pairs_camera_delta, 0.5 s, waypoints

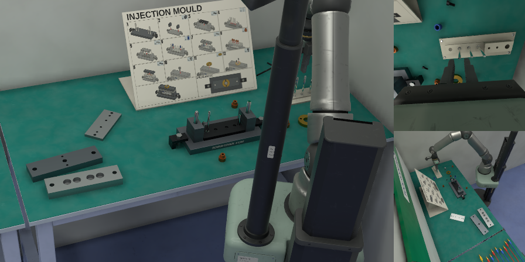R 326 -197 2035, -7 79 61, 92 -19 35, 19. Base. Camera 1173, 7 -79 -61

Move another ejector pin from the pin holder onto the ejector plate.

position x=-3 y=+29 z=+24 rotation rx=+0.0 ry=+0.3 rz=-0.4 | base forward=+0 left=+0 turn_left=+0.0
